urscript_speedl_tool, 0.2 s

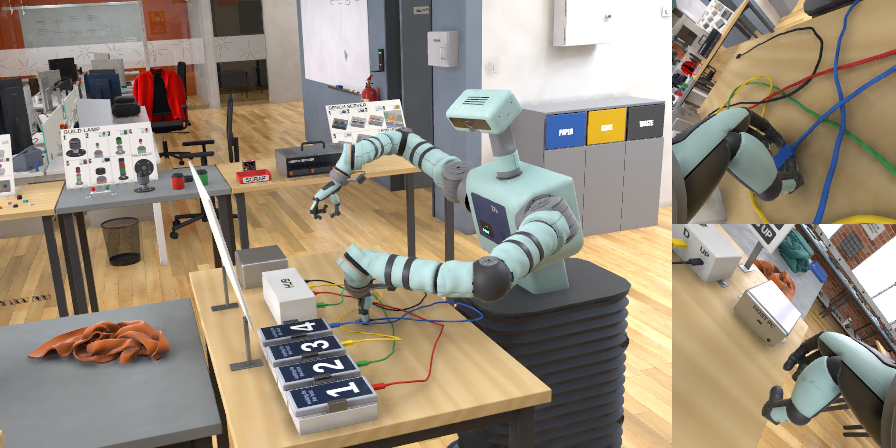R -60 565 2000, 1 100 0, -96 0 -28, 14, tips 14 21 90, 14 58 91, 6 36 62. L 33 697 1539, -1 100 -6, -3 -6 -100, 7, tips 15 -25 91, 15 -51 92, 5 -38 53. Base. Camera 696, -2 28 96, 100 5 0

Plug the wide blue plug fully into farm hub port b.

speedl(in_tool([0.000, 0.000, 0.000, 0.00, 0.00, 0.00]), a=5) # right
rq_move(211) # right
set_thumb([0.000, 0.000, 0.000]) # right
set_index([0.000, 0.000, 0.000]) # right
set_middle([0.000, 0.000, 0.000]) # right
speedl(in_tool([0.003, 0.001, 0.000, 0.00, 0.02, 0.00]), a=5) # left
rq_move(226) # left
set_thumb([0.000, 0.010, 0.002]) # left
set_index([0.000, -0.015, -0.001]) # left
set_middle([0.000, 0.000, 0.000]) # left
set_base([0.000, 0.000, 0.00])
